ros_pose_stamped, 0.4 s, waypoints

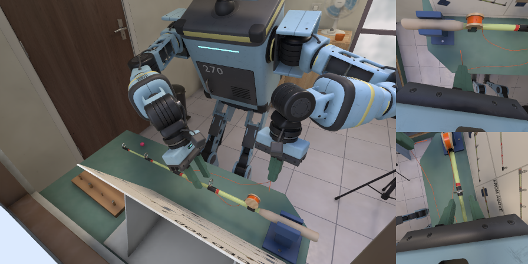R 570 175 113, -1 46 -89, 100 3 0, 32. L 468 336 118, 17 2 -99, -17 -98 -5, 0. Base. Camera 874 391 562, -64 -46 -61, -55 84 -5
right_pose: {position: {x: 0.5704, y: 0.1755, z: 0.1134}, orientation: {x: -0.678, y: -0.696, z: -0.165, w: 0.170}}
right_gripper: {position: 0.0324}
left_pose: {position: {x: 0.4684, y: 0.3357, z: 0.1179}, orientation: {x: -0.992, y: 0.087, z: -0.085, w: 0.017}}
left_gripper: {position: 0.0000}
base: {forward: 0.0000, left: 0.0000, turn_left: 0.000}

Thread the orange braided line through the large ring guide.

right_pose: {position: {x: 0.5704, y: 0.1752, z: 0.1134}, orientation: {x: -0.678, y: -0.696, z: -0.165, w: 0.170}}
left_pose: {position: {x: 0.4813, y: 0.3292, z: 0.1224}, orientation: {x: -0.964, y: 0.232, z: -0.128, w: 0.038}}
base: {forward: 0.0000, left: 0.0001, turn_left: 0.000}
